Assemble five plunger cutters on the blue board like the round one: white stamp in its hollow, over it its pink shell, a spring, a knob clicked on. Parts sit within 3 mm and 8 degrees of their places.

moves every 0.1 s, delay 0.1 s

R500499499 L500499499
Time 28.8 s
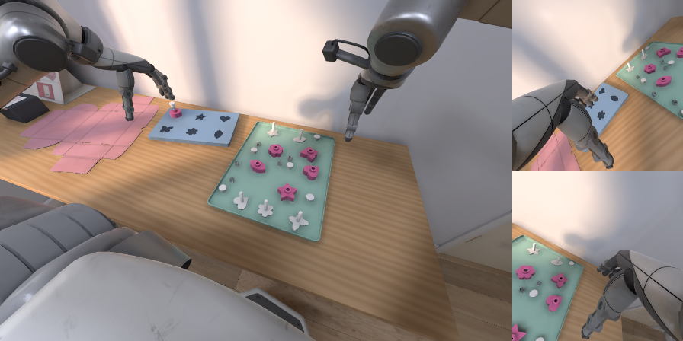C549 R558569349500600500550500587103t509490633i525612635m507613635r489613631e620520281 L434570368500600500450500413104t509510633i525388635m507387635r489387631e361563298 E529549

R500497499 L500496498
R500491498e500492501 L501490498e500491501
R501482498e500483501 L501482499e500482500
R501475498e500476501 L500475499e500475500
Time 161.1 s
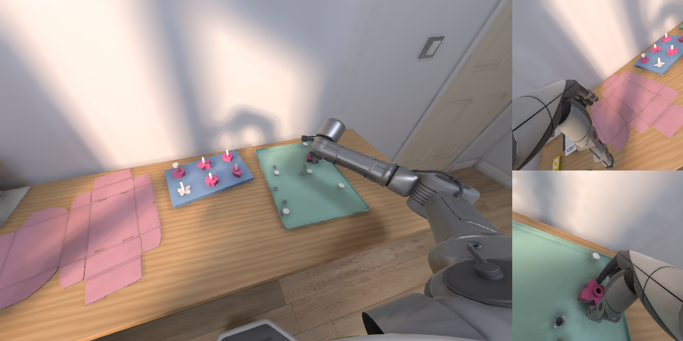C544 R569647424500600500518500598030t513517634i516579636m507547580r489544571e613596324 L360571282500600500525500403104t509510633i525388635m507387635r489387631e357564180 E485544

Rt501504500i500494500
Rt501504500i500494500
Rt501504500i500494500
Rt500504500i500494500
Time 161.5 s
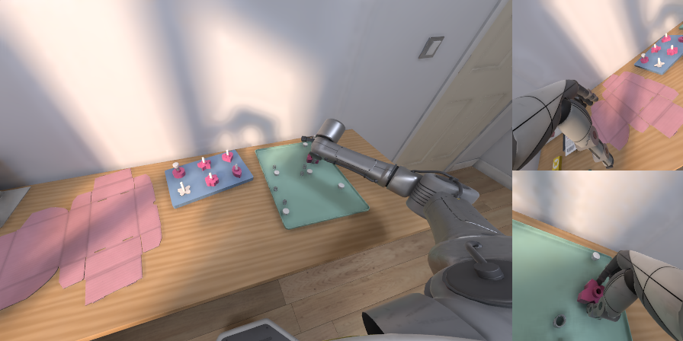C544 R569647424500600500518500598022t514521634i516572636m507547580r489544571e613596324 L360571282500600500525500403104t509510633i525388635m507387635r489387631e357564180 E485544

Rt500502500i500497499
Rt500507499i501493498m500500499r500500499
Rt501511498i502489497m500500496r500500497
Rt501513498i502489497
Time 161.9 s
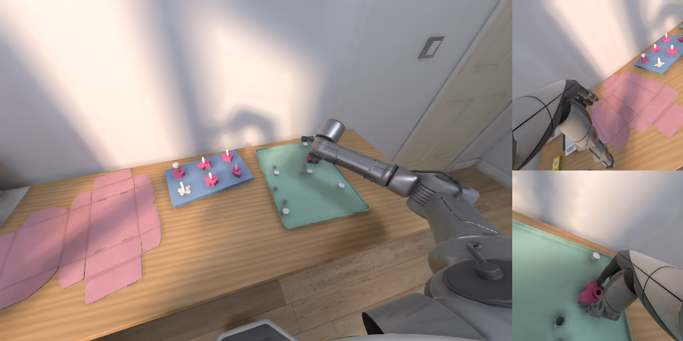C544 R569647424500600500518500598020t514522634i517570636m507547579r489544570e613596324 L360571282500600500525500403104t509510633i525388635m507387635r489387631e357564180 E485544

Rt501513498i502488497m500500497r500500497
Rt501513498m500500497r500500497
R500498499500499500500t501513498m500500497r500500497
R500494499500495500500t501513498m500500497r500500497
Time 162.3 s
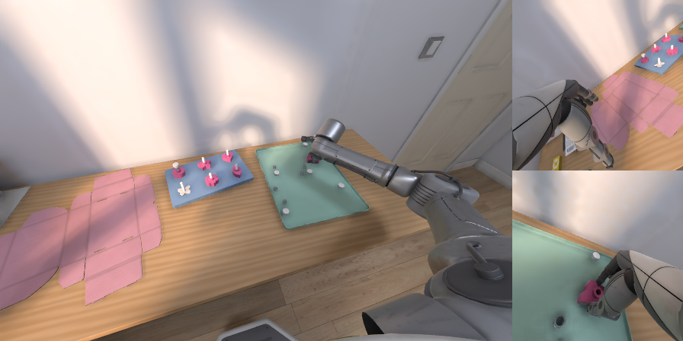C544 R569647424500600500518500598019t514523634i517569636m507547574r490544566e613596324 L360571282500600500525500403104t509510633i525388635m507387635r489387631e357564180 E485544

R501489500500490500500t501512498m500500497r500501497
R501488500500483500500t501512498m500500497r500501497e511484500
R501489499500477500500t501512497i501487496m500500497e513481500
R501489499500473500500t501512498m500500497r500501498
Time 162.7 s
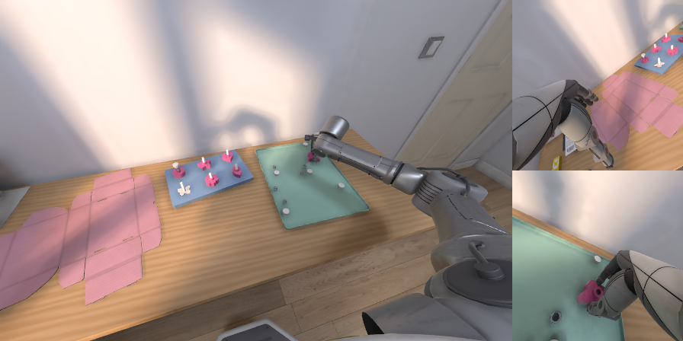C544 R569643424501600500500500600019t514523634i517570636m507548571r489545562e618590323 L360571282500600500525500403104t509510633i525388635m507387635r489387631e357564181 E485544

R501488499500471500500
R500489500499470500500t501513498i502488497m500501498r499501499
R500489500499470501500
R500488500499470501500
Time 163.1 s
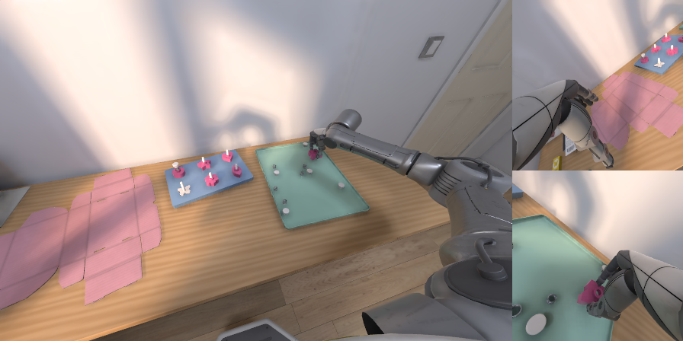C544 R569639424501600499455502589020t514523634i517569636m507548568r489546561e621581324 L360571282500600500525500403104t509510633i525388635m507387635r489387631e357564181 E485544

R500488499499470501500
R501488499499470500500
R500488499499470500500
R500489500499471501500
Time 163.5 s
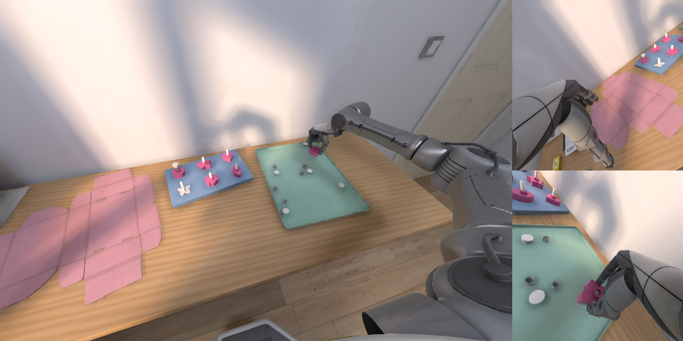C544 R569635424502600499425502566020t514523634i517570636m507549568r489546560e618576329 L360571282500600500525500403104t509510633i525388635m507387635r489387631e357564181 E485544

R499490499499473501500
R499491499499477500500
R499493498499482500500
R498498499499490500500
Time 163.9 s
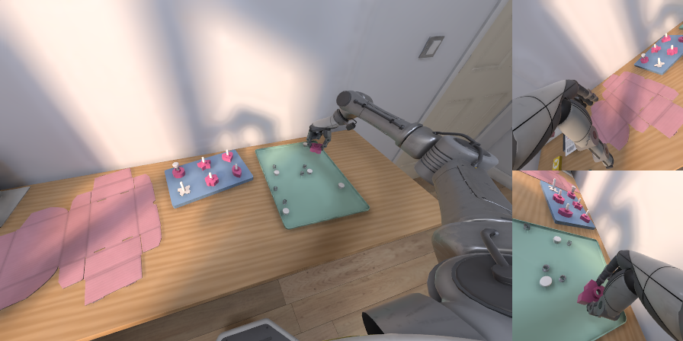C544 R568631424501600498406502535020t514523634i517570636m507549568r489546560e610575335 L360571282500600500525500403104t509510633i525388635m507387635r489387631e357564180 E485544

R498502499
R499503499
hold
hold
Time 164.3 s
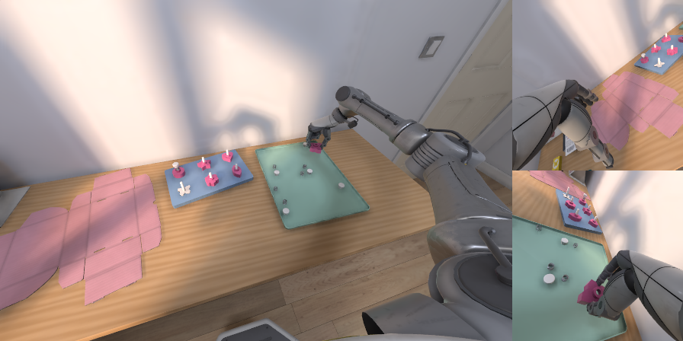C544 R568632424501600498405502530020t514523634i517570636m507549568r489546560e608575336 L360571282500600500525500403104t509510633i525388635m507387635r489387631e357564180 E485544

hold
R500507499
R500514499500500499500
R500518499
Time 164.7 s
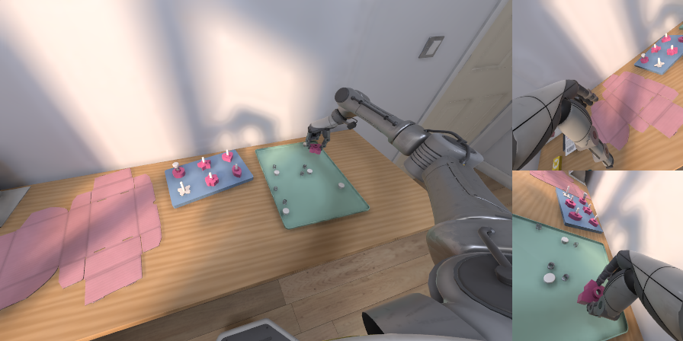C544 R567635424502600497405502530020t514523634i517570636m507549568r489546560e608577336 L360571282500600500525500403104t509510633i525388635m507387635r489387631e357564180 E485544

R500517499
R500516499
R501516499
R501514499500500500500
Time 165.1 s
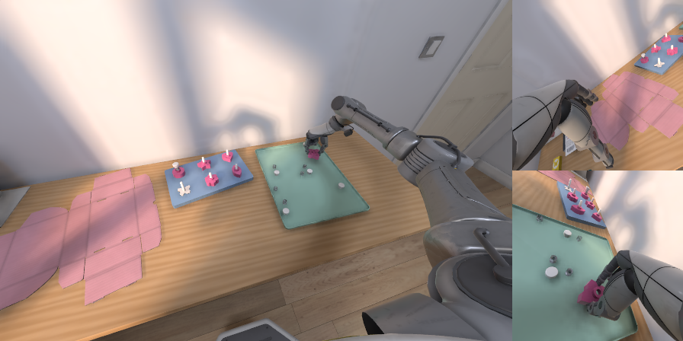C544 R567642424502600497405503530020t514523634i517570636m507549568r489546560e606580336 L360571282500600500525500403104t509510633i525388635m507387635r489387631e357564180 E485544

R501511499
R500507499
R500505499
hold
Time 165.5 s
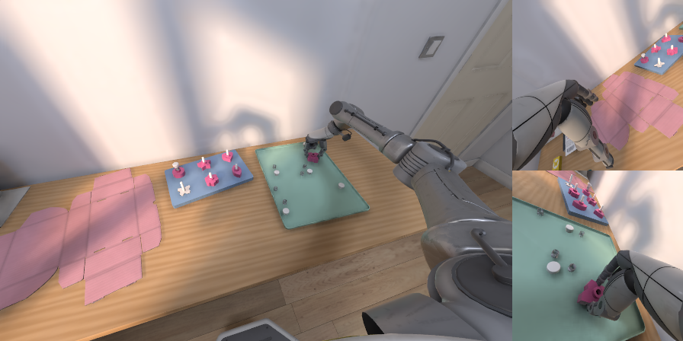C544 R567647424502600497405503530020t514523634i517569636m507549568r489546560e604582336 L360571282500600500525500403104t509510633i525388635m507387635r489387631e357564180 E485544

R501501499
hold
hold
R500501499t501509498i501491497r500501500
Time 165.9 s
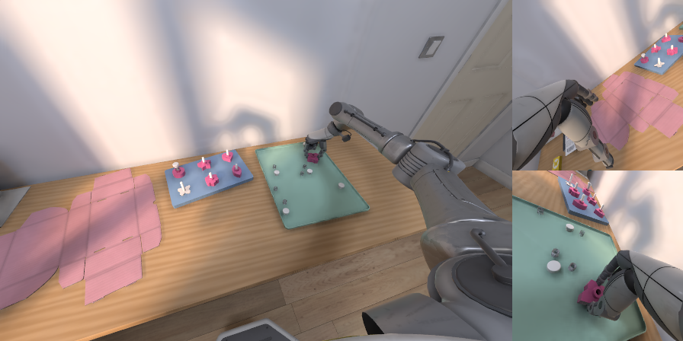C544 R568647424502600497405503530020t514523634i517569636m507549568r489546560e604582336 L360571282500600500525500403104t509510633i525388635m507387635r489387631e357564181 E485544

Rt500503499i500497499r500501500
Rt500499500i500501500r500499500
R501499499r500499500
Ri500501500
R501498499t500499500i500501500
R500496499t500498500i500503500
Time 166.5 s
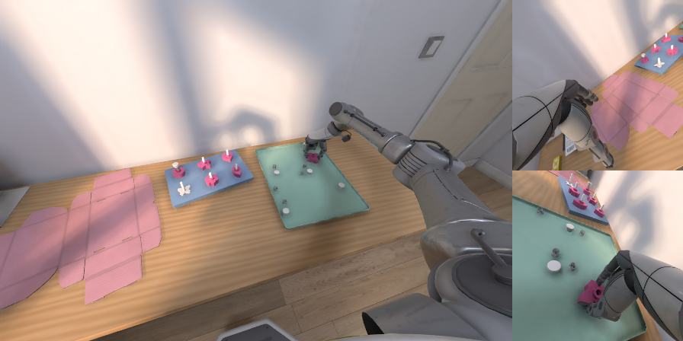C544 R568647424502600497405503530023t514521634i517571636m507549568r489546560e604582336 L360571282500600500525500403104t509510633i525388635m507387635r489387631e357564180 E485544

R500493499t499494500i500509500m500499504r500499503
R500486499500502500500t499492500i500513500m500499506r500499506
R500481499500505500500t499491500i500513500m500500506r501499506e508490499
R501485499501514500500i500509500m500500507r501499506e518492491
